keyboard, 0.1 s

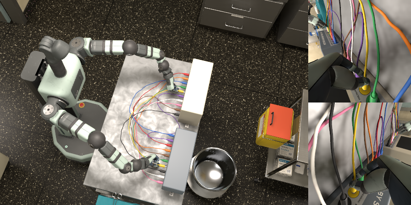R 70 1974 415, 65 69 -31, 24 20 95, 0, tips 13 31 105, 14 46 106, 6 36 59, -8 35 52. L 199 1976 906, 72 69 -8, 23 -13 96, 0, tips 13 -31 106, 13 -47 106, 6 -36 58, -8 -35 52. Base. Camera 2026, 2 92 38, 100 -2 0

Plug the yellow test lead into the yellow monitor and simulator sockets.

R> d4 f1 e1 l1 L> d1 f1 s1
